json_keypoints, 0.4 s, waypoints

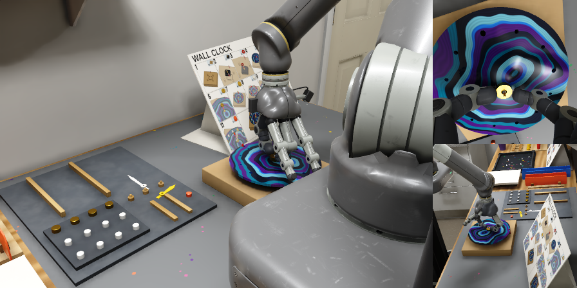R 474 -249 76, -10 3 -99, -96 27 10, 21, tips 0 -23 158, 30 125 156, 0 21 160, -30 123 159. Base. Camera -107 379 529, 71 -55 -44, -62 -79 -1
{"arm": {"points": [485.7, -252.4, 195.3, 493.4, -254.4, 73.8, 454.2, -243.3, 78.1], "thumb": [0.0, -23.4, 158.2], "index": [30.3, 125.0, 156.5], "middle": [0.0, 20.9, 160.2], "ring": [-30.3, 122.8, 158.8]}, "base": [0.0, 0.0, 0.000]}

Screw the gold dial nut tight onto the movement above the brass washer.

{"arm": {"points": [486.1, -252.0, 195.2, 491.5, -252.7, 74.0, 456.1, -246.2, 77.8], "thumb": [0.0, -23.0, 158.2], "index": [30.3, 125.1, 156.4], "middle": [0.0, 15.9, 160.2], "ring": [-30.3, 125.4, 156.2]}, "base": [-0.1, 0.0, -0.001]}
